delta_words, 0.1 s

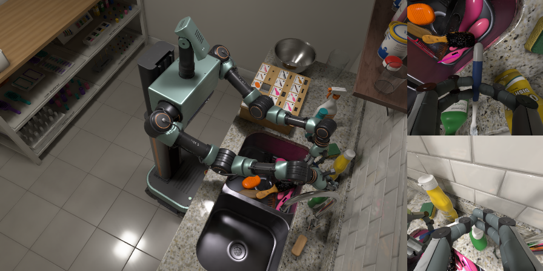R 569 1070 481, 82 58 7, 8 0 -100, 0, tips 0 -4 145, 12 4 147, -12 6 146. L 574 1200 630, 9 97 -24, 94 0 34, 7, tips 0 14 129, 12 -10 130, -12 -9 130. Base. Camera 2193, 3 84 55, 100 -4 0

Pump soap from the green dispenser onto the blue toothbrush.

R right 1 down 9 away 1 tipaway 0t500502499i500498499m500500499 L left 2 up 1 near 13 cw 1 close 7t500485488i500510495m500510495 B500500500
